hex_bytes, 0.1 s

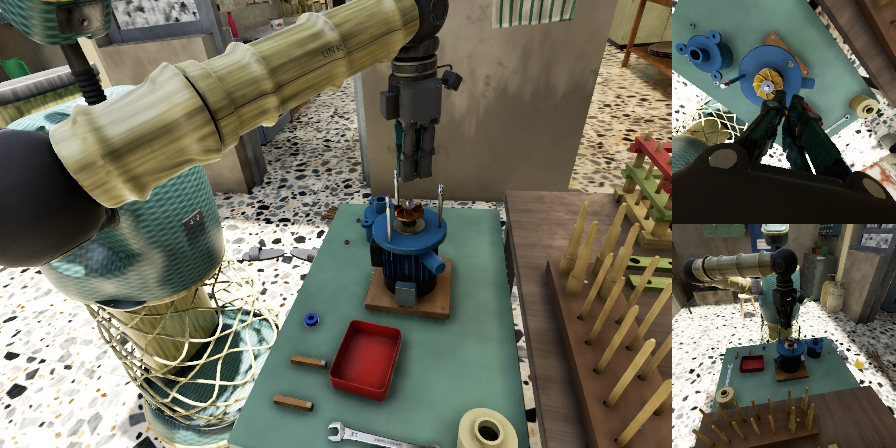R 94 289 560, -1 100 0, 19 0 -98, 8. Camera 597, -7 57 82, 99 13 0

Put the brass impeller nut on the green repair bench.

83C94D80280080CA64FFF
